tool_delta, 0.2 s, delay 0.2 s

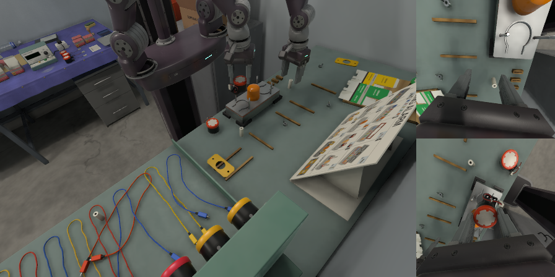R 62 443 660, 1 100 0, -96 1 27, 50. L 279 514 744, 1 100 0, -53 1 85, 61. Base. Camera 618, -10 75 65, 99 13 0

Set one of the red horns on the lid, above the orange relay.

R499494502499500500490 L495497503500501500500 B502501500
